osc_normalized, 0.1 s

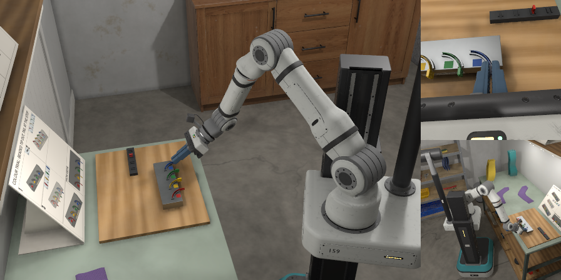R -171 -577 834, 33 -73 -60, -91 -42 0, 4. Base. Camera 1151 -165 1877, -80 -17 -57, -19 98 -4

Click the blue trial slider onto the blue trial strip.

[0.005, -0.008, -0.001, 0.000, 0.000, 0.000, 1.00, 0.000, 0.000, 0.000]
